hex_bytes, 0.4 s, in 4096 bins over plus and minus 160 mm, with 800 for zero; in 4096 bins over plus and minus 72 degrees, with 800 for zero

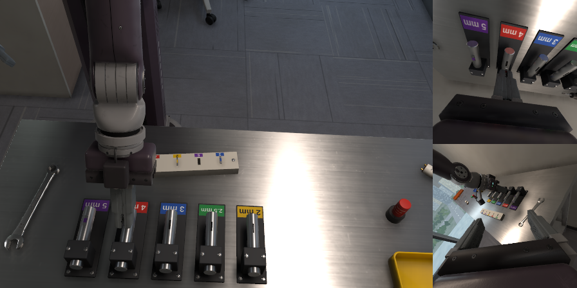R -358 459 454, 74 39 -55, -67 38 -64, 94. L -118 568 271, -1 87 -50, 100 0 -3, 3. Camera 1443, 4 80 60, 100 -5 0

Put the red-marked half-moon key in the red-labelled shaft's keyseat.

7FF7FE7FD8008008000008447FB85C800800800FF9
